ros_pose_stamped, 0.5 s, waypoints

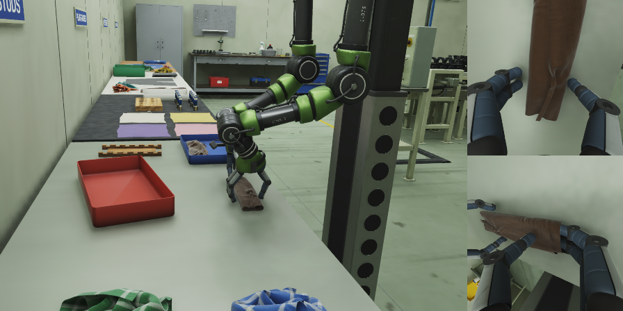R 327 -32 848, 0 50 -87, -1 -86 -50, 29, tips 0 -24 145, 12 23 146, -12 22 147. L 327 123 841, 0 -18 -98, -100 0 0, 72, tips 0 45 145, 12 -44 146, -12 -44 147. Base. Camera 637 1257 1316, -22 -93 -29, -98 21 4
right_pose: {position: {x: 0.3265, y: -0.0325, z: 0.8482}, orientation: {x: -0.966, y: 0.003, z: 0.000, w: 0.260}}
right_gripper: {position: 0.0292}
right_thumb: {thumb_x: 0.0000, thumb_y: -0.0239, thumb_z: 0.1453}
right_index: {index_x: 0.0115, index_y: 0.0227, index_z: 0.1462}
right_middle: {middle_x: -0.0115, middle_y: 0.0220, middle_z: 0.1466}
left_pose: {position: {x: 0.3267, y: 0.1228, z: 0.8405}, orientation: {x: 0.703, y: -0.705, z: 0.064, w: 0.062}}
left_gripper: {position: 0.0719}
left_thumb: {thumb_x: 0.0000, thumb_y: 0.0450, thumb_z: 0.1455}
left_index: {index_x: 0.0115, index_y: -0.0440, index_z: 0.1464}
left_middle: {middle_x: -0.0115, middle_y: -0.0439, middle_z: 0.1467}
base: {forward: 0.0000, left: 0.0000, turn_left: 0.000}

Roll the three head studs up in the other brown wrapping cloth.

right_pose: {position: {x: 0.3256, y: -0.0581, z: 0.8483}, orientation: {x: -0.966, y: 0.003, z: 0.000, w: 0.260}}
right_gripper: {position: 0.0301}
right_thumb: {thumb_x: 0.0000, thumb_y: -0.0237, thumb_z: 0.1452}
right_index: {index_x: 0.0115, index_y: 0.0222, index_z: 0.1460}
right_middle: {middle_x: -0.0115, middle_y: 0.0231, middle_z: 0.1466}
left_pose: {position: {x: 0.3266, y: 0.1228, z: 0.8406}, orientation: {x: 0.703, y: -0.705, z: 0.064, w: 0.061}}
left_gripper: {position: 0.0715}
left_thumb: {thumb_x: 0.0000, thumb_y: 0.0448, thumb_z: 0.1450}
left_index: {index_x: 0.0115, index_y: -0.0442, index_z: 0.1463}
left_middle: {middle_x: -0.0115, middle_y: -0.0440, middle_z: 0.1462}
base: {forward: 0.0001, left: -0.0001, turn_left: 0.000}
